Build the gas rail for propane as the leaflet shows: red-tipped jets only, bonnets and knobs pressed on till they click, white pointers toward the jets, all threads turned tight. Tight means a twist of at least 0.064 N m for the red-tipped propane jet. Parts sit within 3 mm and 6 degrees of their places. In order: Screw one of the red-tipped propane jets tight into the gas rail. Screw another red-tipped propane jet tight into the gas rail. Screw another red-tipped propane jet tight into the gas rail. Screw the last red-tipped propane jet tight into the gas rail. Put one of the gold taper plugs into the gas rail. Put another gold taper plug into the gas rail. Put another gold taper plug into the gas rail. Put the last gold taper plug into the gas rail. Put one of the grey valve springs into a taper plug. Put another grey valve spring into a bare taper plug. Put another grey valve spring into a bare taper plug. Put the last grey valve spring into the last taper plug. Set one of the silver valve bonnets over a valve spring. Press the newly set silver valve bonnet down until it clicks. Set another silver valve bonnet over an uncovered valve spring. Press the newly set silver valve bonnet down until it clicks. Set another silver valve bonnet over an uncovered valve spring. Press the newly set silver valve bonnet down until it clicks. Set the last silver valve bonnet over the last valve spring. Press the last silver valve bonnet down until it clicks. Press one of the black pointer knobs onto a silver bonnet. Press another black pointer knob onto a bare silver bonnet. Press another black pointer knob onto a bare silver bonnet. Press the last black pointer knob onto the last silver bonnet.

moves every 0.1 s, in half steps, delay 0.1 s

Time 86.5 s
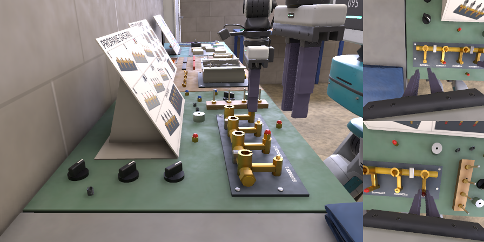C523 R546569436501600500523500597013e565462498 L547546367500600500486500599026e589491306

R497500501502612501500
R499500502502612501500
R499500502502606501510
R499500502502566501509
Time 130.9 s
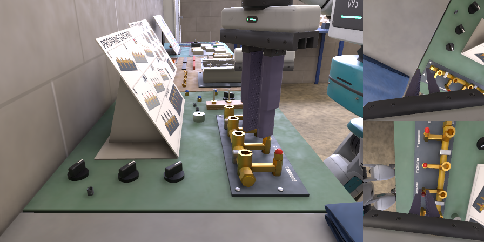C523 R545568414500600500403500524013e558478484 L526545348500600500447500585019e589488307

R500502500500616500500e516470483
R500502500500616500500
R500502500502614501500
R500502500500614500500
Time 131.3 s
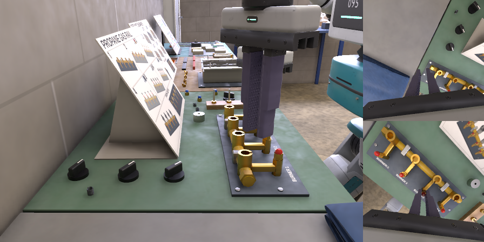C523 R545568414500600500457500590013e561472482 L526546348500600500447500585019e589488307

R500500500500614500500
R500500500503614499500
R499500502501614498500e514482483
R499500502502614501500e507492492
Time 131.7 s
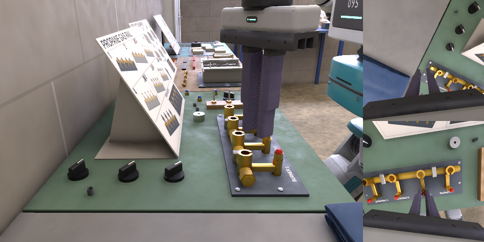C523 R545568414501600500542500591013e565466478 L526546348500600500447500585019e589488307

R499500502502614501500
R499500502500606500510e514486487
R499500502500566500509
hold
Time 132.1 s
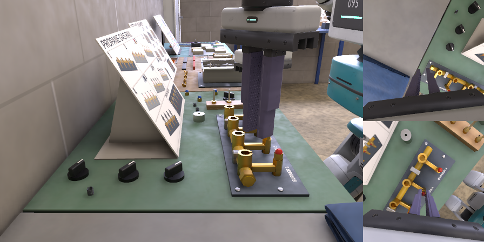C523 R545568414500600499594500533013e567463476 L526546348500600500447500585019e589488307

hold
R501500498500492500500
R501500498500452500500
R500500500500408500500
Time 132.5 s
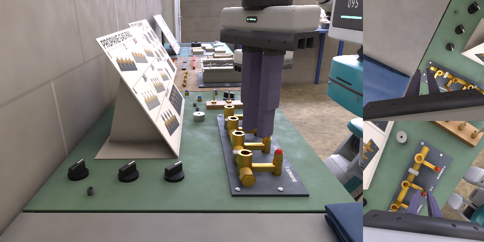C523 R545568414500600500593500536022e567463475 L526545348500600500447500585019e589488307

R500500500500390500500
R500500500500386500500
R500500500500386500500
R500500500500388500500
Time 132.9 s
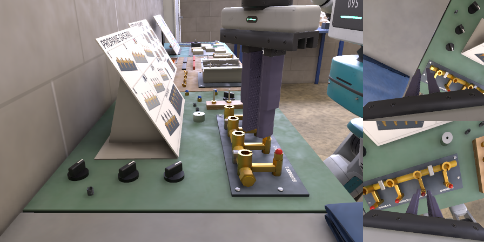C523 R545568414501600500536500593022e563469480 L526546348500600500447500585019e589488307

R500500500500388500500
R500500500500386500500
R500500500500386500500
R500500500498386499500e490520510
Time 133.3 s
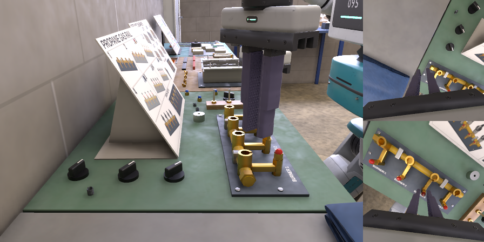C523 R545568414500600501442500582022e558477484 L526546348500600500447500585019e589488307

R500500500498388499500
R500500500500388500500
R500502500500386500500
R498500499500386500500
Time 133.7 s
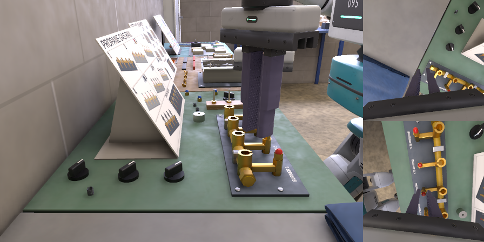C523 R545568414501600500400500508022e556482486 L526546348500600500447500585019e589488307

R500500500500386500500
R500500500500388500500
R500500500500388500500e495514504
R500500500500386500500
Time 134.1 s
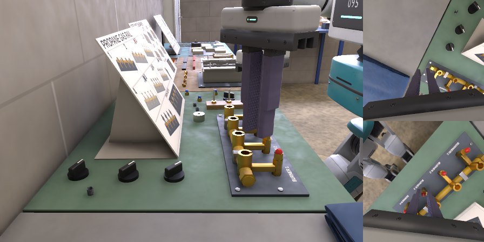C523 R545568414500600500422500437022e555486487 L526546348500600500447500585019e589488307

R501500498500386500500
R500502500500386500500
R500500500500386500500
R502500501501388498500
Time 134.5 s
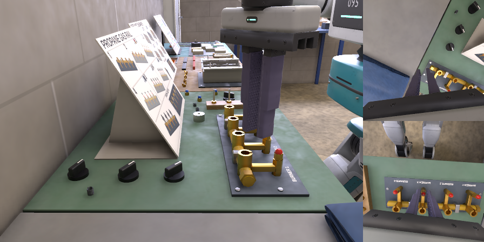C523 R545568414500600500498500400022e554490488 L526546348500600500447500585019e589487307

R500500500500388500500
R500502500500394500500e499506497
R500500500500434500500
R500498500500478500478
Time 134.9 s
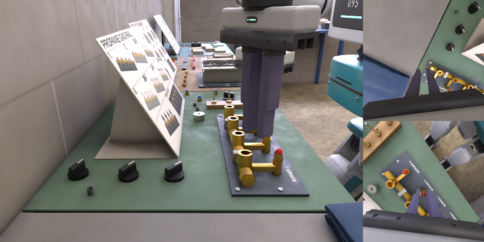C523 R545568414501600500570500429022e553493488 L526546348500600500447500585019e589488307

hold
R500500500
hold
hold
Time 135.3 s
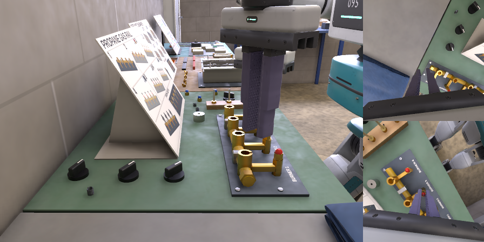C523 R545568414501600500573500432013e553492488 L526546348500600500447500585019e589488307

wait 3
R500500500500548500500
R500500500500596500500
R500500500500612500500
R500502500502614501500
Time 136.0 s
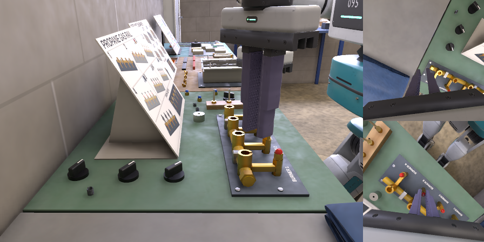C523 R545568414501600500534500406013e554491488 L526546348500600500447500585019e589488307

R500502500502614501500
R500502500500614500500e505480496
R499502502500614500500
R499502502500612500500
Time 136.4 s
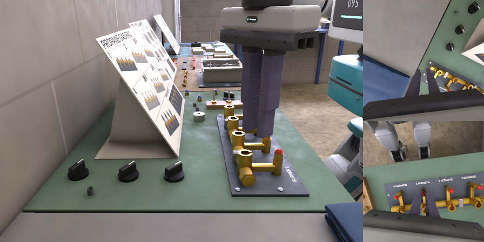C523 R545568414500600500459500409013e554488487 L526545348500600500447500585019e589488307

R499502502500612500500
R499502502500614500500
R499502502500614500500e508474493
R499502502500614500500
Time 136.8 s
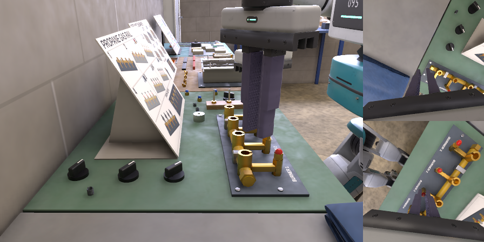C523 R545568414500600500404500472013e555485487 L526546348500600500447500585019e589488307

R501502503500614500500
R501502503503614499500
R501502503501612498500
R502502501500612500500
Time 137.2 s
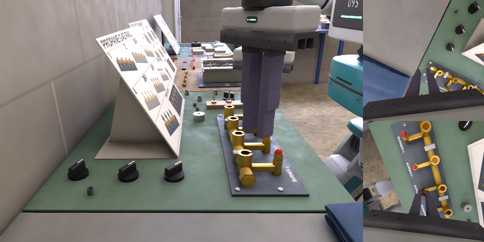C523 R545568414500600500417500556013e557479485 L526546348500600500447500585019e589488307

R502502501502614501500
R502502501503614499500
R502502501501614498500e518468483
R502502501500612500500
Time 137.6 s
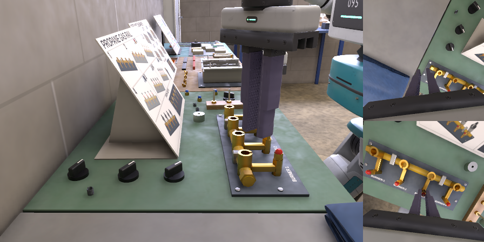C523 R545568414500600500490500599013e559474483 L526546348500600500447500585019e589488307

R502502501502612501500
R502502501501614498500
R503502499500614500500
R503502499502604501510
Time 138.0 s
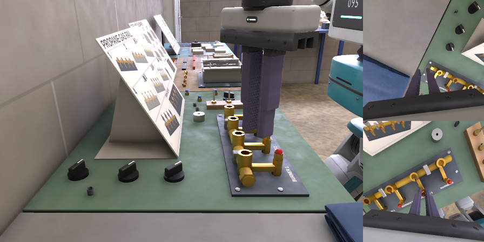C523 R545568414500600500570500572013e564467479 L526546348500600500447500585019e589488307

R503502499503564499509
R501502498501522498500
hold
hold
